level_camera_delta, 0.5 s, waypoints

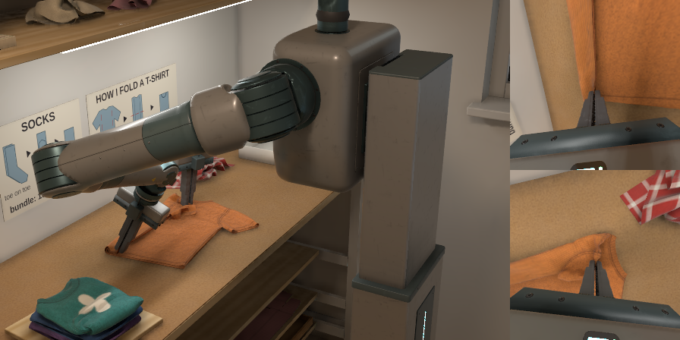R -201 867 1913, -13 99 7, 75 5 66, 4. L -342 869 1648, -44 88 16, 82 47 -32, 3. Base. Camera 892, 0 37 93, 100 1 0

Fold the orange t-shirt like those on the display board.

R500500500499501499510 L500500500500500500509 B500500500
